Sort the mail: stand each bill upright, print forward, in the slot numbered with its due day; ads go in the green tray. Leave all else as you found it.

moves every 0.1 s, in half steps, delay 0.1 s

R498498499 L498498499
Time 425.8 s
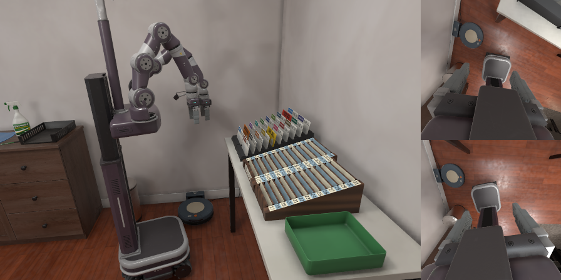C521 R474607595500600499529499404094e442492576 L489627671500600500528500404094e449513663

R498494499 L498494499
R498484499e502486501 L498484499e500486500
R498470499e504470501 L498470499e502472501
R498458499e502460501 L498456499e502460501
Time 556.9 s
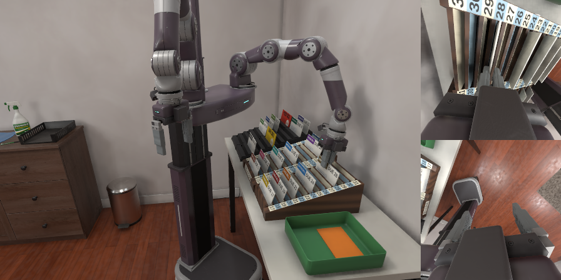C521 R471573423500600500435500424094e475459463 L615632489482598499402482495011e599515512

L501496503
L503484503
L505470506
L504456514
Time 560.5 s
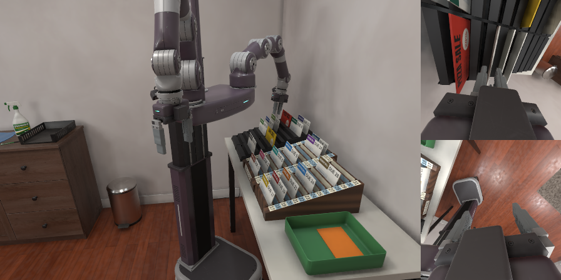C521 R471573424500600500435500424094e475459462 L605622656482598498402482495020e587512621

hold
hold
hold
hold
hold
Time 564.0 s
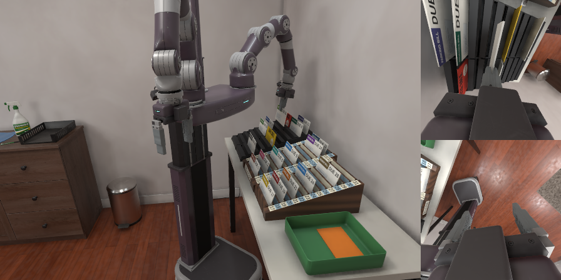C521 R471573424499600500435499424094e475459462 L605608623482598500402482495002e590489603

L487502381
L487502381
L487504383
L486504384
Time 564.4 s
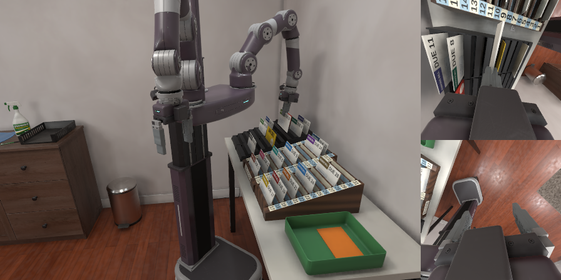C521 R471573424499600500435499424094e475459462 L602608598482598500402482495002e594485589

L486504384
L486504384
L486504384
L486504384
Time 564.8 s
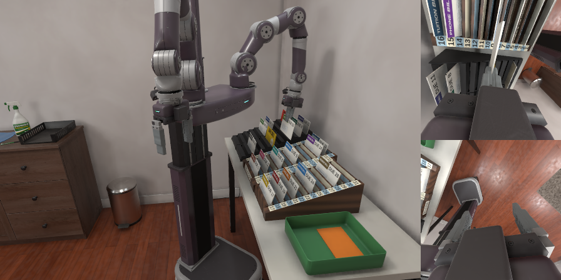C521 R471573424499600500435499424094e475459462 L600609573482598500402482495002e598484571

L488504385
L487502387
L487502387
L489504388
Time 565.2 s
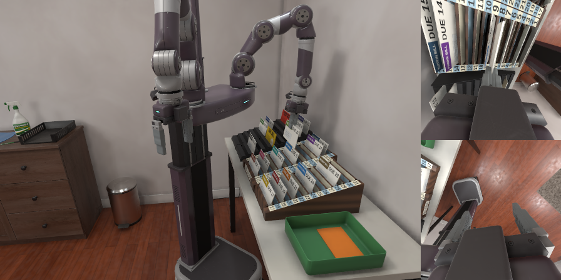C521 R471573424499600500435499424094e475459462 L597610549482598500402482495002e598485551

L490504386
L490502386
L490502384
L490506384
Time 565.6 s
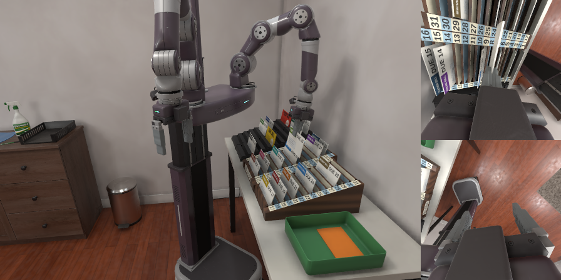C521 R471573423499600500435499424094e475459462 L595611524482598500402482495002e593486532

L490512386
L487524389
L484536397
L483550419
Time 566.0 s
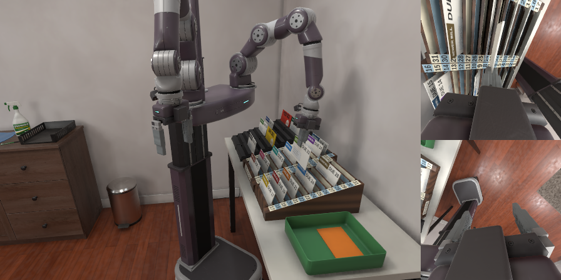C521 R471573423499600500435500424094e475459462 L592614500482598500402482495002e587491516

L484556445
L488548471498500499500
L493534489
L498516499
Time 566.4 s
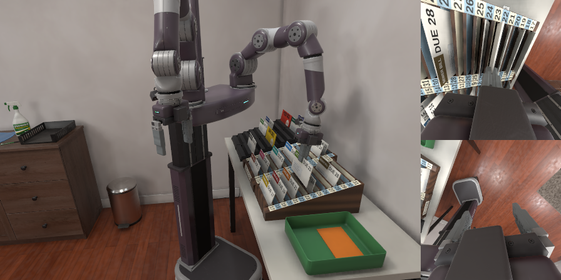C521 R471573423500600500435500424094e475459462 L589625487482598500402482495002e585502506

hold
hold
hold
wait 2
L501500504
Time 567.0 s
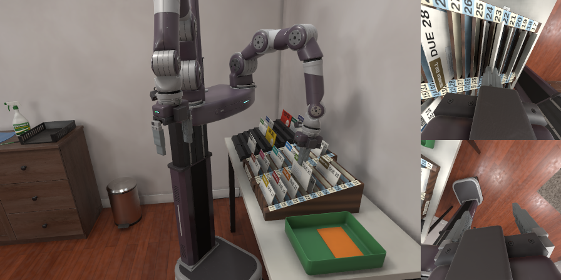C521 R471573423500600500435500424094e475459462 L589627487482598499402482495002e585504505

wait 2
L499498504
hold
L499500502
L497508503
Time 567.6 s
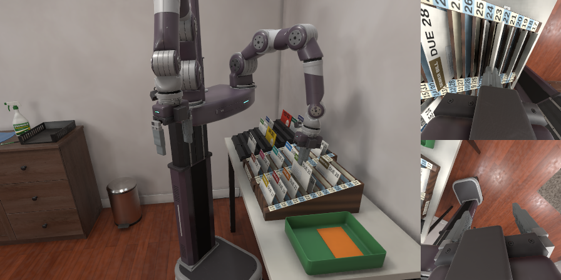C521 R471573423500600500435500424094e475459462 L589627487482598499402482495002e585505505

L495518503
L493532502
L491542503
L491542501
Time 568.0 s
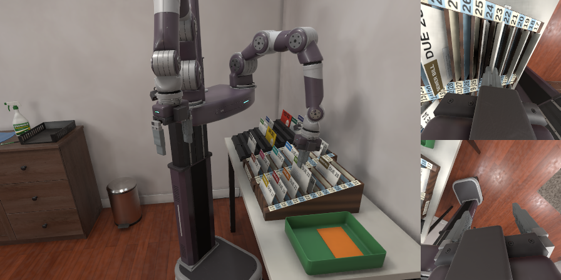C521 R471573423500600500435500424094e475459462 L588631487482598499402482495002e586508504

L491538501
L493526502
L497512503498500499510
L499502504498500499509
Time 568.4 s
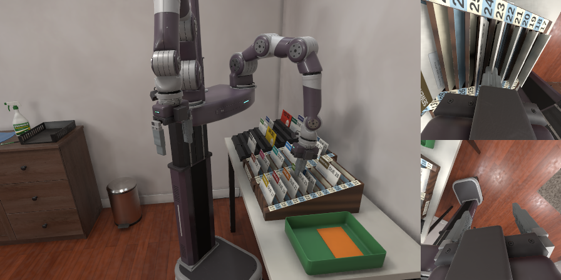C521 R471573423500600500435500424094e475459462 L586639487482598499402482495002e586516502

hold
hold
L499496502
L501486503
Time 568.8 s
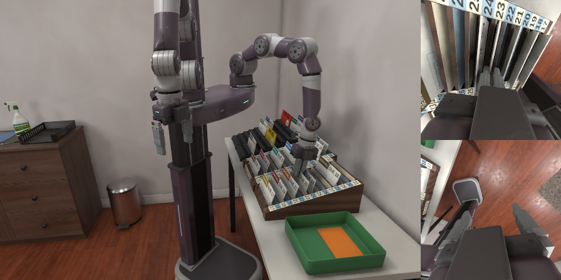C521 R471573423500600500435500424094e475459462 L586640487482598498402482496011e586516503

L505472504
L508456513
L512446529500500500509
Re499500502 L516452562e523450534
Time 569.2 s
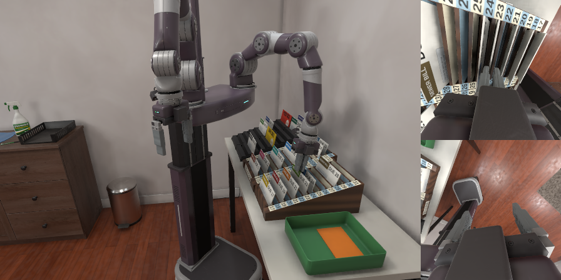C521 R471573423500600500435500424094e475459462 L588633489482598498402482496011e586511504

L517464591
L516478610502500501500
L514486616
L513490617
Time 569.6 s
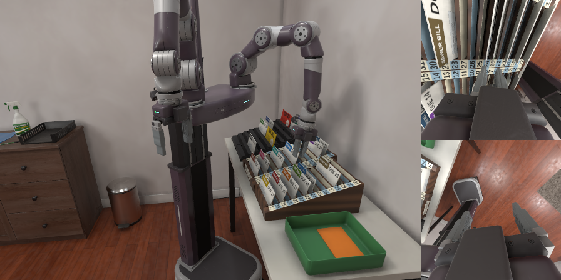C521 R471573423500600500435500424094e475459463 L592626507482598498402482495020e592502515

L511492619
L507494618
L505494617
L505494617
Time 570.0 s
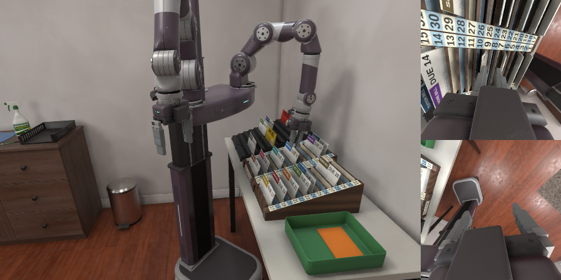C521 R471573423500600500435500424094e475459462 L595624531482598498402482495020e598499533

L505496617
L501498616502500501500
L501498611
L500498601
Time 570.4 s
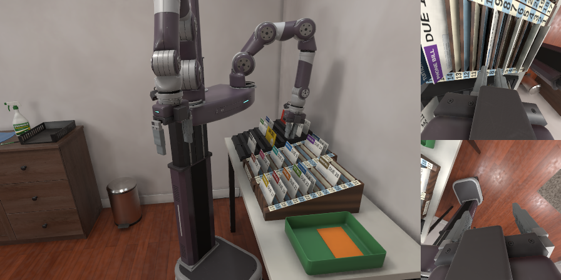C521 R471573424500600500435500424094e475459462 L597623556482598498402482495020e604497555

L495500589
L492502586502500501500
L497498596
L499496609
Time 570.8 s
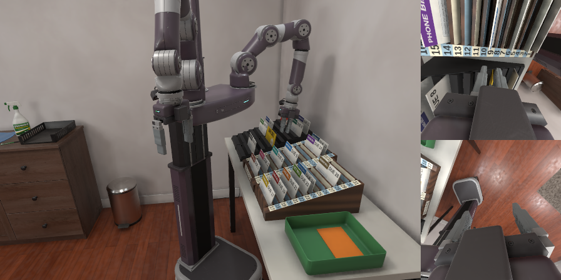C521 R471573424500600500435500424094e475459463 L596623577482598498402482495020e605497576

L495498616
L494500618
L493500617
L491500617
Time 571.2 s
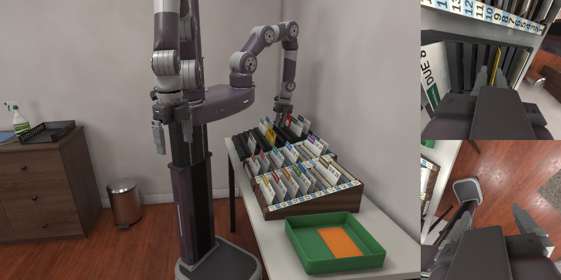C521 R471573424500600500435500424094e475459462 L594623601482598498402481495020e598498595

L487502615
L485502615
L485502615
L483504614
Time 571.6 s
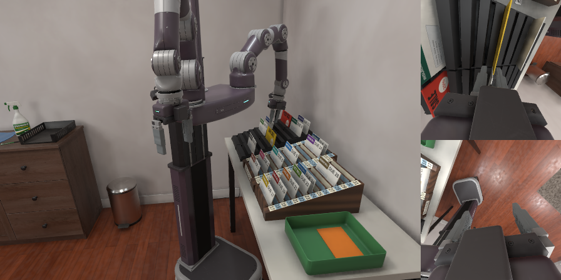C521 R471573424500600500435500424094e475459463 L592624625482598498402481495020e590500611

L480508615
L480510609
L481514595
L484516570
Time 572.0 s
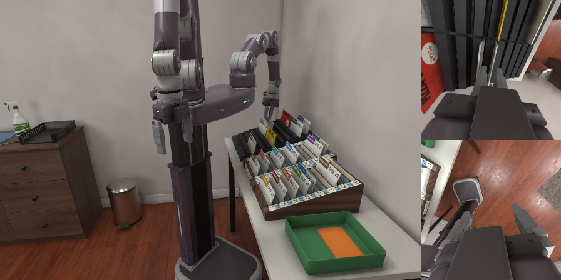C521 R471573424500600500435500424094e475459463 L588625648481598498402481495020e582506622

L489516543
L493512521
L498506506
hold
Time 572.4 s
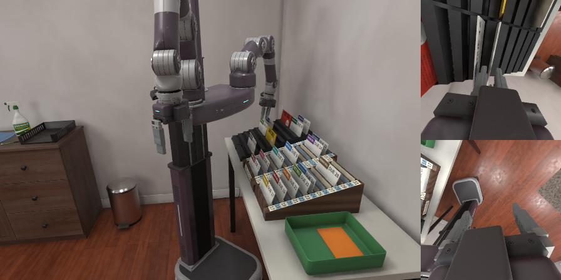C521 R471573424500600500435500424094e475459463 L586629657481598498402481495020e578512627

hold
hold
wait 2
L499498497
L499498496
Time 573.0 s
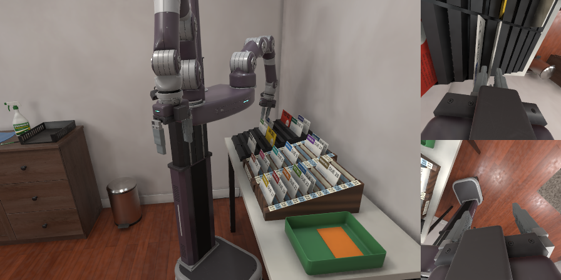C521 R471573424500600500435499424094e475459463 L586629657481598499402481495020e578513627

hold
hold
hold
L496512499
L492528498
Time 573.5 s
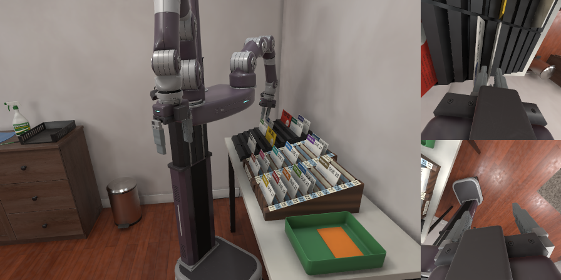C521 R471573424500600500435499424094e475459463 L586629656481598499402481495020e578512627

L490534497
L492532498
L494522498
L496510499
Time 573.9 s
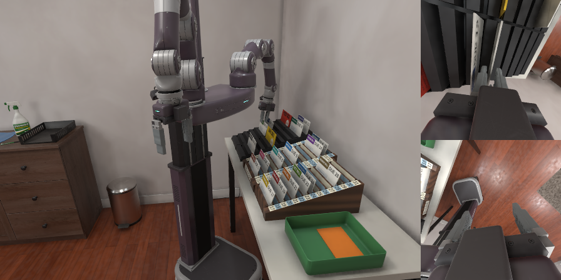C521 R471573424500600500435499424094e475459463 L584635656481598498402481495020e578518628

L499502497
hold
L499498497
L498498499501500498480
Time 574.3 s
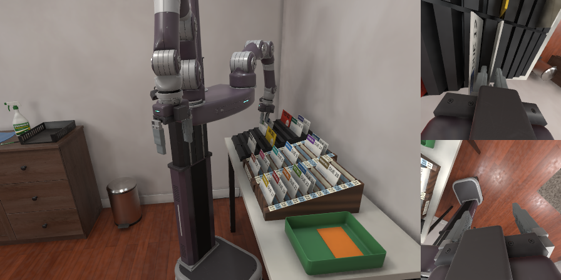C521 R471573424500600500435499424094e475459463 L584637656481598499402481495020e578520628

hold
L501498498
hold
L501496498
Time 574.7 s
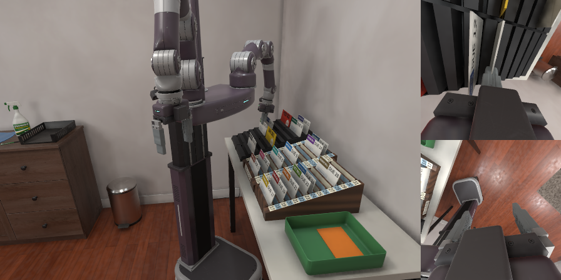C521 R471573424500600500435499424094e475459463 L584637656482598499402482495002e578519629

L503484499
L504466499
L511438499
L516414497
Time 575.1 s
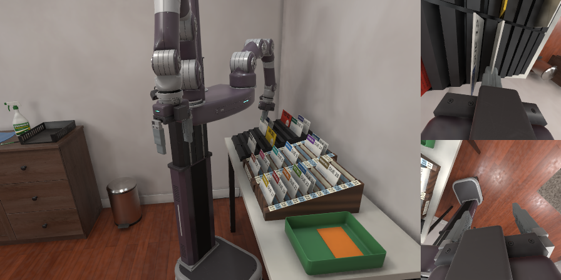C521 R471573424499600500435499424094e475459463 L585633656482598499402482495002e578516628

L518396497
L520388496
L523394480499500502500
L526410458
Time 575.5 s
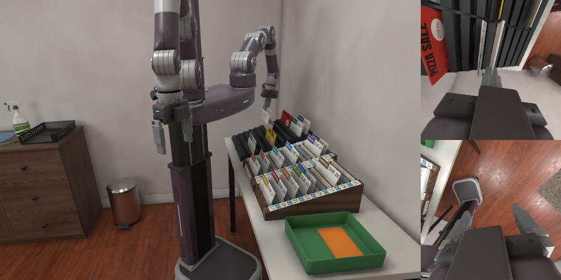C521 R471573424499600500435499424094e475459463 L589611656482598500402482495002e577500623

L527442427
L527472400
L527492387
L528500385
